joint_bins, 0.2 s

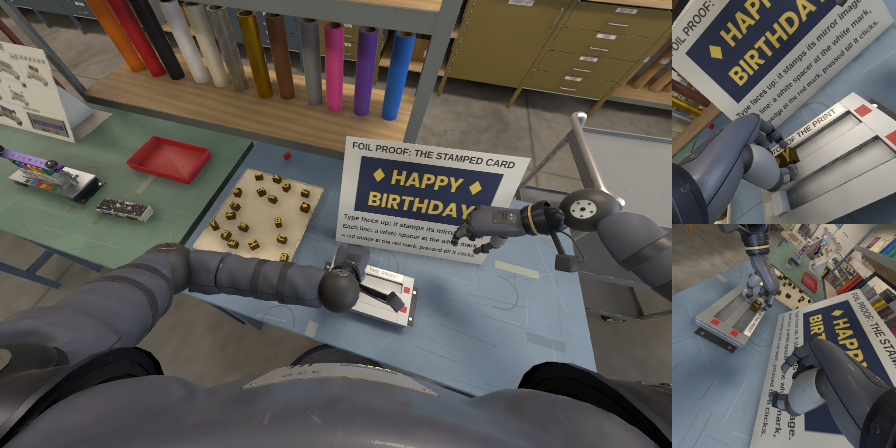R joints 3 71 -19 112 99 -56 -55, 400 -301 133, 1 5 -100, 34 94 5, 21, tips 15 22 125, 15 72 126, 7 43 74, -10 40 66, -21 39 59. L joints 42 19 -95 116 1 -87 82, 356 -44 48, 4 -1 -100, -96 28 -4, 17, tips 16 -26 124, 15 -70 125, 6 -45 64, -10 -43 57, -22 -41 52. Torso joints 829. Base. Camera 118 2 676, 52 2 -85, 3 -100 0

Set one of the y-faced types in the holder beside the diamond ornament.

128 128 128 128 128 128 128 56 128 128 128 128 128 128 128 128 128 128 128 128 128 128 128 128 128 128 128 128 128 128 65 128 129 128 128 129 129 128 128 130 128 130 130 128 128 130 128 128 128 128
